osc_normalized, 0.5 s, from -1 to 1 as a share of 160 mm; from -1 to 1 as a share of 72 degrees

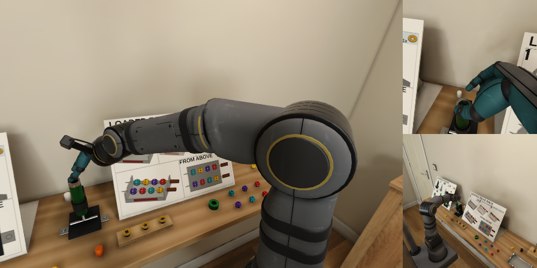R 476 264 186, 11 63 -77, 99 -16 0, 19, tips 12 18 104, 13 61 105, 5 38 59. Base. Camera -19 202 516, 77 -46 -44, -48 -87 7

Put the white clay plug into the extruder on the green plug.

[0.090, -0.082, 0.052, -0.086, 0.036, 0.218, 0.50, 0.000, 0.000, 0.000, 0.000, 0.000, 0.000, 0.000, 0.001, 0.017, 0.000, 0.000, 0.000]
